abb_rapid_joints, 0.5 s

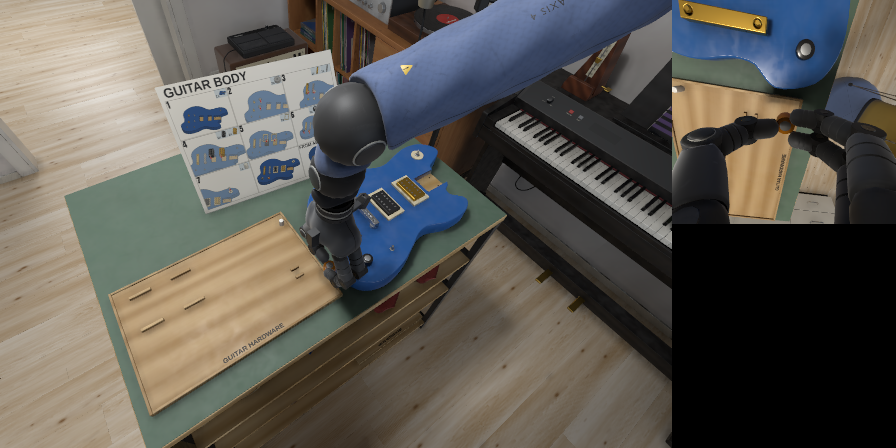R joints 120 27 -120 123 -63 14 -13, 623 -79 100, 0 1 -100, -97 -26 0, 12, tips 0 -18 159, 15 16 160, -15 16 160. Torso joints 637. Base. Camera 328 86 699, 51 -30 -81, -44 -90 5
MoveAbsJ [119.9,27.2,-119.6,123.0,-63.1,14.0,-12.6], vmax, fine, tool0;
g_MoveTo 11.6;
Set_thumb [0.0,-18.1,158.6];
Set_index [15.2,15.9,159.9];
Set_middle [-15.2,16.2,160.0];
Set_torso [637.5];
Set_base [0.0,0.0,0.0];

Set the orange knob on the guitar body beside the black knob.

MoveAbsJ [122.8,39.9,-126.6,124.6,-64.8,12.4,-28.2], vmax, fine, tool0;
g_MoveTo 0.0;
Set_thumb [0.0,-14.0,156.4];
Set_index [15.2,12.0,157.9];
Set_middle [-15.2,12.2,158.1];
Set_torso [636.7];
